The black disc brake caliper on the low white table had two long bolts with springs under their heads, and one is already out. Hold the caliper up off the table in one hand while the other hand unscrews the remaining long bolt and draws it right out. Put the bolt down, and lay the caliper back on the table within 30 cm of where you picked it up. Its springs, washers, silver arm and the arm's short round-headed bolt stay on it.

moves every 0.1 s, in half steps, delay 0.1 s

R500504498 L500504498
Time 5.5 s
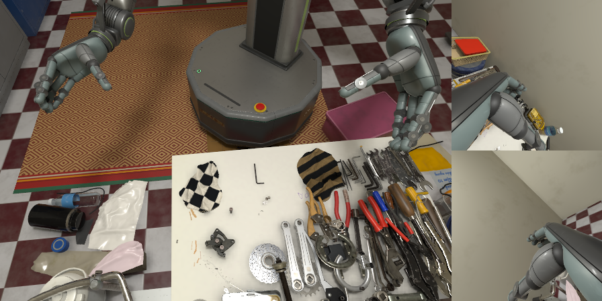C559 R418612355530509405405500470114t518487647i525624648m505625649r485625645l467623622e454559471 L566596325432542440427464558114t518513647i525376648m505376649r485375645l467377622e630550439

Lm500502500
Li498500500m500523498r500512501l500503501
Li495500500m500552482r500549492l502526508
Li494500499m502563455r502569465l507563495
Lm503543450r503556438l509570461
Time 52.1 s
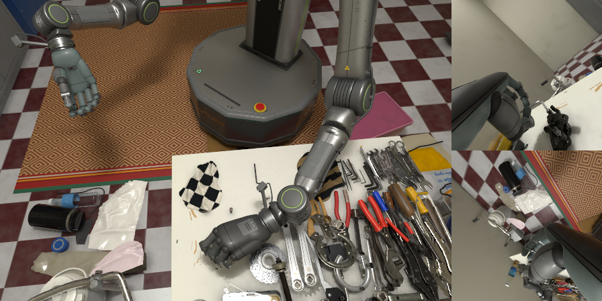C559 R398643370535500406500600500018t518538648i525574649m505573649r485575645l467577630e425644487 L491688285453580462578558526000t522453628i525438630m508446575r488448567l474450561e582641377

hold
L496504497
L496504499
L496504499
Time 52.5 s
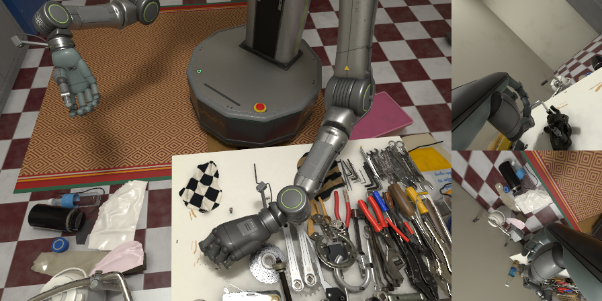C559 R398643370535500406500600500018t518538648i525574649m505573649r485575645l467577630e425644487 L491688285453580462578558526000t522453628i525438630m508446575r488448567l474450561e581641377

hold
hold
L500506500
L502506502
L504506503502500500500
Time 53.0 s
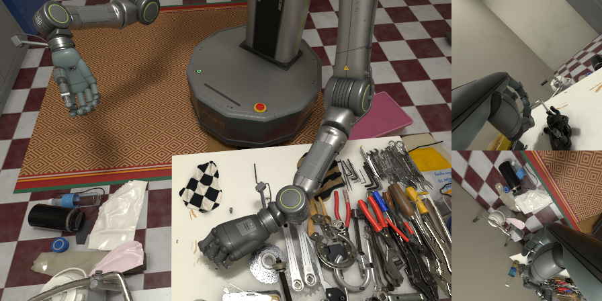C559 R398643370535500406500600500018t518538648i525574649m505573649r485575645l467577630e425644487 L491688285453580462578558526000t522453628i525438630m508446575r488448567l474450561e581641377

L504508499508500503500
L505510495515500506500
L505512491523496509500
L505514491525494511500
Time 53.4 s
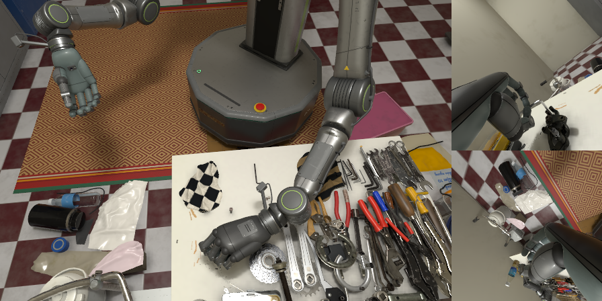C559 R398643370535500406500600500018t518538648i525574649m505573649r485575645l467577630e425644487 L491689285452581466577558529000t523453628i525438629m508446575r488448567l474450561e581641376

L504514488525500509500
L502514488525508509500
L502512488521508507500
L503512492515502506500
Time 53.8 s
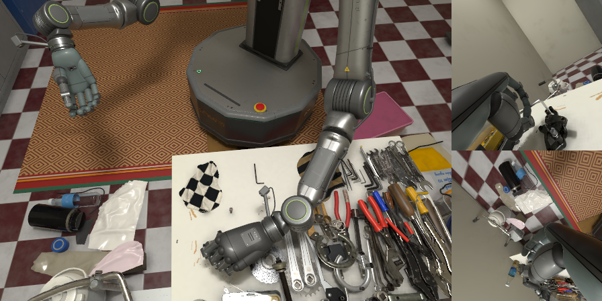C559 R398643370535500406500600500018t518538648i525574649m505573649r485575645l467577630e425644487 L491691284447582479574557536000t523453628i525438629m508446575r488448567l474450561e579638371

L503508496506498503500t503490495
L502506498498496500500
hold
L500504500
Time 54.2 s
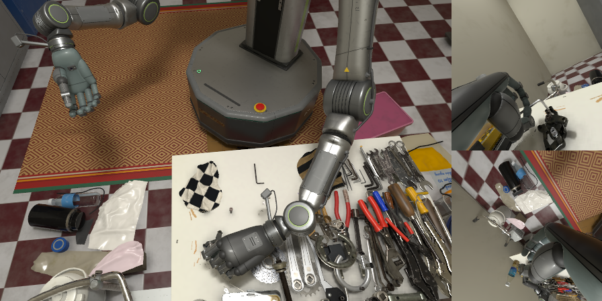C559 R398643370535500406500600500018t518538648i525574649m505573649r485575645l467577630e425644487 L492691284446582480573557539000t523454628i525438629m508446575r488448567l474450561e578637370

hold
L500504500498500500500
hold
hold
L498498502489504494500
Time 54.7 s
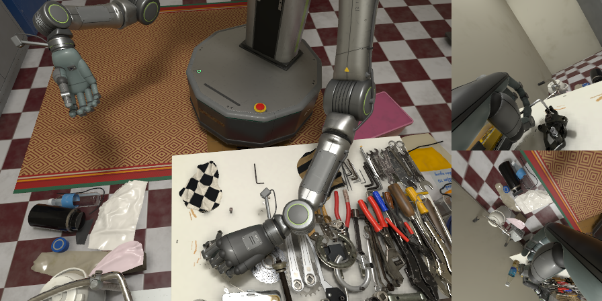C559 R398643370535500406500600500018t518538648i525574649m505573649r485575645l467577630e425644487 L492691284447582479573557538000t523454628i525438629m508446575r488448567l474450561e579638371

L496492503478506487500
L495488505466506483500
L497488508462502483500
L497488510458500482500
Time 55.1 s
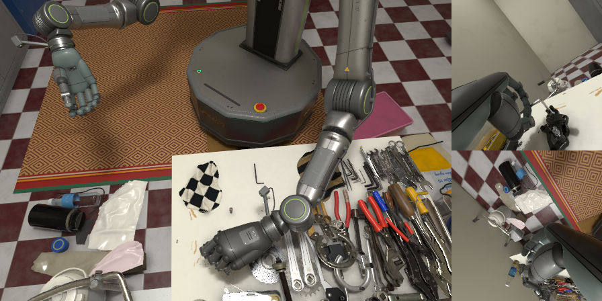C559 R398643370535500406500600500018t518538648i525574649m505573649r485575645l467577630e425644487 L491689284452582469578556528000t523454628i525438629m508446575r488448567l474450561e580639374

L497490510458500484500
L496492512458500484500
L496492512460500485500
L497498510471500490500
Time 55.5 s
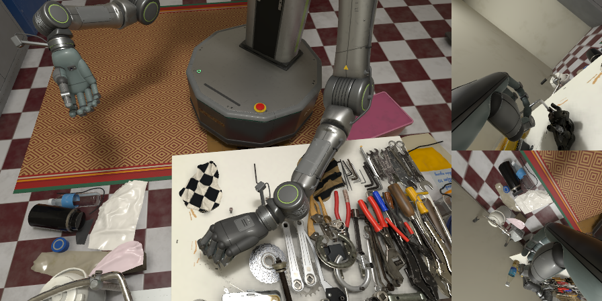C559 R398643370535500406500600500018t518538648i525574649m505573649r485575645l467577630e425644487 L491687285460577451583554516000t523454628i525438629m508446575r488448567l474450561e581643380

L499500506483500494500
L500504500
hold
hold
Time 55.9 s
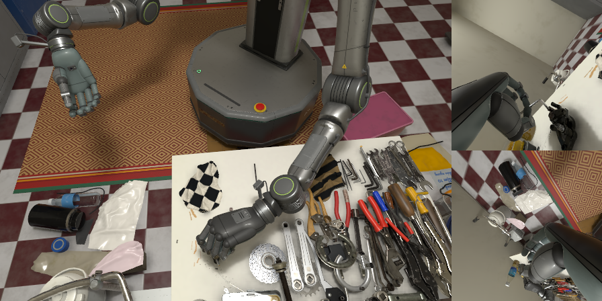C559 R398643370535500406500600500018t518538648i525574649m505573649r485575645l467577630e425644487 L491687286462574445585552512000t523454628i525438629m508446575r488448567l474450561e582644382

hold
L500506500500502500500
L500506500502504500500
L500508498508506503500
L501510494513504506500
